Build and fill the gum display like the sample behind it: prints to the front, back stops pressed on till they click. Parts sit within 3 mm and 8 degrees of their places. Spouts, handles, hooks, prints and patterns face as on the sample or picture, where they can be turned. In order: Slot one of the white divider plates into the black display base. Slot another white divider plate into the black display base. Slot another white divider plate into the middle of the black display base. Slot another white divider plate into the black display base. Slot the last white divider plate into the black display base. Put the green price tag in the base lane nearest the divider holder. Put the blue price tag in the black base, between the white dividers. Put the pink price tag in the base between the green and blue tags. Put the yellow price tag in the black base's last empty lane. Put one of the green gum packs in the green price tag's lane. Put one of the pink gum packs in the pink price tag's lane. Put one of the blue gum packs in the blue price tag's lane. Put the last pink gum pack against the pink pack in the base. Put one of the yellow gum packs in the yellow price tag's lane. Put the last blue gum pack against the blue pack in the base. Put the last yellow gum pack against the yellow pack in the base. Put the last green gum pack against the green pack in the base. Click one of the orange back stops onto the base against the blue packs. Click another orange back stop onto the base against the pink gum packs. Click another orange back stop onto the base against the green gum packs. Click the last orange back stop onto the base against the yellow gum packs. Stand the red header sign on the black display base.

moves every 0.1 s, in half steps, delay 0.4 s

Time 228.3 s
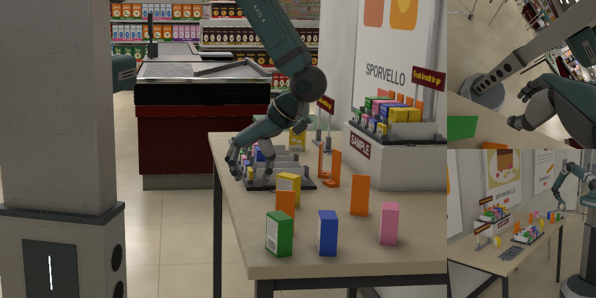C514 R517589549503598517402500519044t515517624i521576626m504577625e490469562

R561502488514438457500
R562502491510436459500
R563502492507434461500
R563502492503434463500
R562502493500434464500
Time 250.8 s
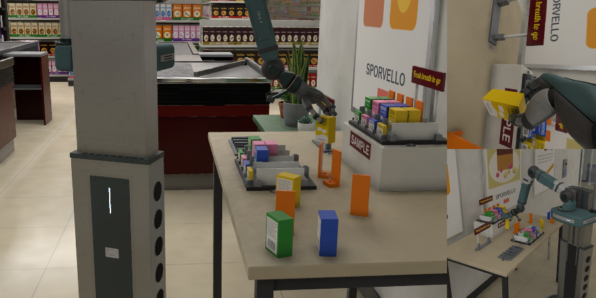C514 R586587701542572445580499560032t515523624i522569626m504570625e510464713

hold
R498498499
hold
hold
hold
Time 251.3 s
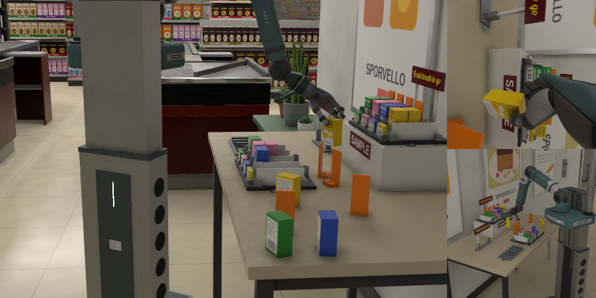C514 R588587695537572442585499552032t515523624i522569626m504570625e513465714

hold
R500476500
R497454498
R478440476500506500500
R457442450500512500500
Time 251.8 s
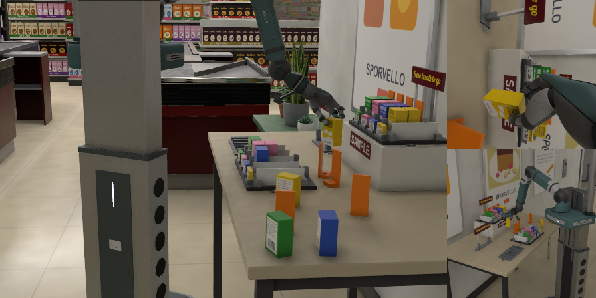C514 R588587695537572442585498552032t515523624i522569626m504570625e513464714

R440454431500516500500
R431470423502518501500
R424484423502520501500
R419490422500520500500
R415496426500520500500
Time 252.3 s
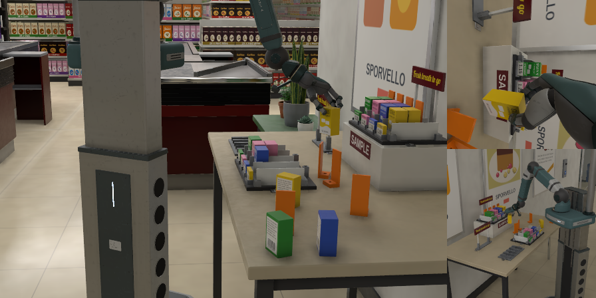C514 R580574686533573440589498546032t515523624i522569626m504570625e505452711

R412500430500522500500
R407506434502522501500
R405510437500522500500
R403520443500522500500
R410534452500520500500
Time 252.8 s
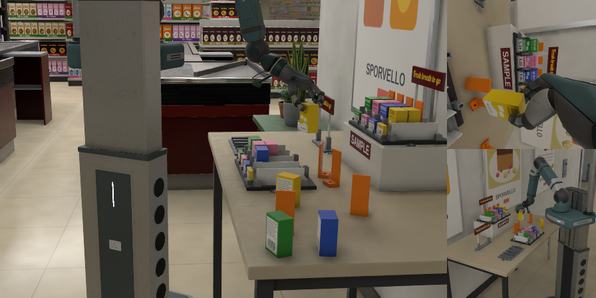C514 R559571667521573435596498529032t515523624i522569626m504570625e497447701

R432558465499514502500
R458578480499508502500
R482572491500504500500
R492554497
R497528498
